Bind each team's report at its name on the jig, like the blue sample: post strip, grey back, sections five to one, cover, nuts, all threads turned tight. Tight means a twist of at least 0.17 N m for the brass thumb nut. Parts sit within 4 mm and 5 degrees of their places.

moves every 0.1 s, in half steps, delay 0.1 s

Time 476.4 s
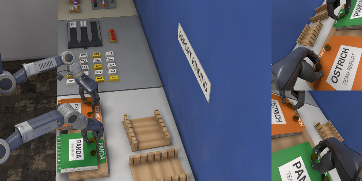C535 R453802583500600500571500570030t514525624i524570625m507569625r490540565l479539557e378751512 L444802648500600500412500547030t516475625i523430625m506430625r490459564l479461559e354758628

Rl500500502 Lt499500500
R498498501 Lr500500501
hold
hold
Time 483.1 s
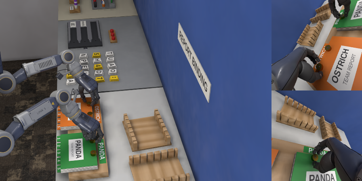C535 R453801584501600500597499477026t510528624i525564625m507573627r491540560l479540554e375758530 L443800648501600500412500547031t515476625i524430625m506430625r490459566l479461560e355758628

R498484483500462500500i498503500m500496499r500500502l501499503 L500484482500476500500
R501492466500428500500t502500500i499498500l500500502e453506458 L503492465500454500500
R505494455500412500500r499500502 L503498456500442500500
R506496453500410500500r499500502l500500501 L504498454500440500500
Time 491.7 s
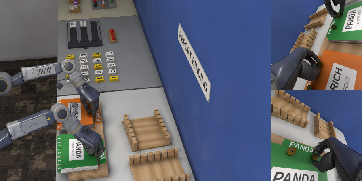C535 R456802564501600500599499486015t511532623i525562625m506561624r490542556l478542551e362760526 L447802630502600501416501554005t513463622i523432626m505453618r490459557l478459552e352758625

R496500502501488502500t497499499i499501500m500503500 L496500487497490504500t500501500i500498500m500498500
R497498499500476500500t499497500i499503500m500504500 L496500487499478503500t500502500i500496500m500496501
R497498499500452500500t500496500i500503500m500504500 L495498489499454503500t501502500i499495500m500494502
R496498497500430500500t504493501i500506500m500507501r500499504l500500502e505488455 L495498489499432503500t503508500i500497499m501482506r500501502l500500502e461502488
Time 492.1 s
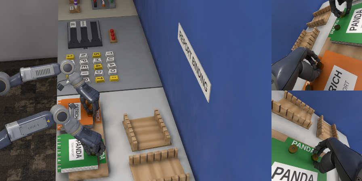C535 R456802564500600500600500500020t508530623i524565626m506565624r490542557l478541552e362760525 L447802630501600500409500542011t511467623i523429626m505453617r491460558l478459552e350758625

R498496496500422500500t505495502i500504500m501506501l501499503 L495498489500420500500t504510501i501501499m501476508r499499505l500500503e464496475
R498496496502420499500t505497501m501503500l501498504 L497498488500418500500i501503499m502473508r499499505l501502505e476488460
R499498498502418499500t504500501i499500500m501499500r500500505l501499505 L501500488500418500500t501503501i501503500m502475507r499500504l501501504e494480443
R499500498500424500500m500498500 L501500497500422500500m501494502r500501503l500500502e504472436
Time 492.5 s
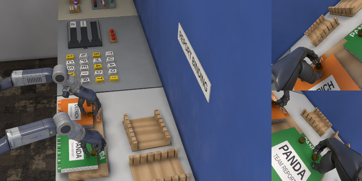C535 R456802564500600500583500556031t513524624i524569626m506571625r490541561l479539555e366755513 L446802628500600500401500485033t515476624i524429625m506428625r490459563l479460556e343758620

R498498501500452500500r500500504l500500504 L498500501499450498500m500505500r500500502l500500502
Rl500500502 Lm499509499r500500502
hold
Rr500500501 Lm500503499
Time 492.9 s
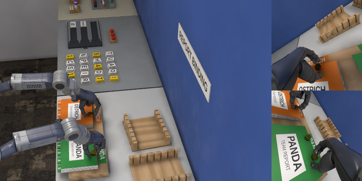C535 R456802564500600500563500577029t514525625i524569626m506569625r490540565l478539559e374749505 L447802628500600500410500457031t515476624i524431625m506429626r490460565l479460559e344754612

hold
L499498498m500501500
R499500498 L501498497
R499500498 L499500498
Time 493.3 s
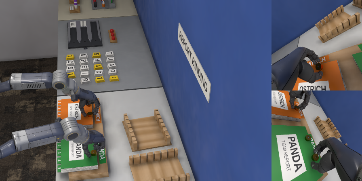C535 R456802564500600500564500577029t515525625i524569626m506569625r490540566l478539559e373749505 L446802628500600500410500457030t515476624i524431625m506431625r490460566l479461559e344754612

R498500501
hold
L496498502500498500500
hold
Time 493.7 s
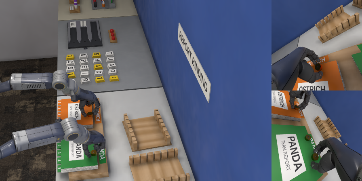C535 R456802564500600500564500577029t515525625i524569626m506569625r490540566l478539559e373749505 L446802628500600500410500457030t515476624i524431625m506431625r490460566l479461559e344754612

Rt500506500i500494500m500492500 L498500501500500500500t500492500i500505500m500505500
R497500504m500490500 L497502504t500490500
R496502506i500494500m500495500 L497502504500502500500t500493500i500506500m500505500
R495502504500502500500t500505499i500494499m500501499 Lt500501500i500506500
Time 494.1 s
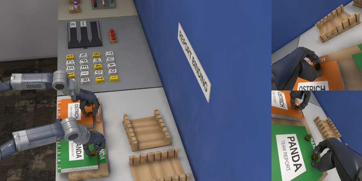C535 R456802564500600500564500577020t515529625i524565626m506564626r490540566l478539559e374749505 L446802628500600500410500457020t515470625i524435626m506435626r490460566l479461559e344754612

R495502503500504500500t501509498m500494498 L497500504500504500500t500499500i500504500m500501500
R496500502500504500500t503525491i498488496m499485494r500500498l501500498 Lt501482494i498508497m500508496r500500499l500500499
R496500502500524500500t506539481i497480492m499478490r500500497 L496500502500522500500t503465485i497515494m499516493r500500497l500500497
R498500501500560500500t507542477i496478490m499476488l501500497 L496498502500552500500t506455475i496521490m499521489l501500497
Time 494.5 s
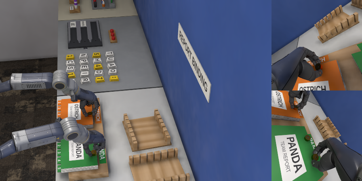C535 R456802564500600500567500574016t514531624i524562626m506563626r490540565l479539559e373749505 L446802628500600500408500460017t516469624i524437626m506436625r490460565l478461559e344754612

R500498500500588500500t507538481i496480492m499478490r500500497 L497498504500572500500t505457477r500500497
R501498497500596500500t510540479i496480492m499476488r500500497l501500498 L499498503500580500500i497522490r500500497l501499498
R502498495498598501500t511537482i498482493m501478489l500500498 L499498503500582500500t499460478l500499498
R499500494497598499500t513531486i498487495m500482491r500500497l500500498 L499498498497582499500t494461478i497524490r500500497l500500498e542498513
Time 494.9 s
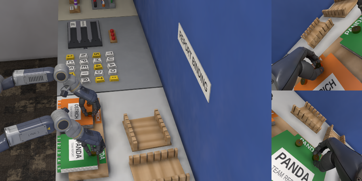C535 R456802564499600501598500521013t507533623i524559625m504564626r490540562l479539556e363758518 L446802629499600501401499513013t526465623i524436625m506438624r490460561l479460555e344759622

R497500495499576498500t515527489i496490496m500484493l500500498 L498498496497564499500t490464480i496523490m499517491r500500497l500500498
R497498495499538498500t517523492i496492497m496485494r500501497l500501498 L496498495500532500500t489465482i496521492m499516492l500499498
Rt519520493i497492497m498485494r500501497l500501498 L496498495t488466483i498521492m499514493r500499498l500499498
Rt517520493i498493497l500501498 L496498495500502500500t486467483r500499498l500499498
